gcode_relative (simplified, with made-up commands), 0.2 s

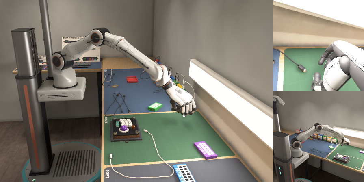R 781 -411 41, 13 16 -98, 80 -60 1, 16, tips 24 40 155, 24 93 157, 9 62 105, -14 57 94, -30 55 84. Base. Camera 350 -1652 659, 12 93 -35, 99 -12 1

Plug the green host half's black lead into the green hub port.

G91 G1 X7.7 Y16.0 Z-2.2 A0.5 B-0.1 C0.0 S14.4
M100 (thumb) 0.0 1.1 0.2
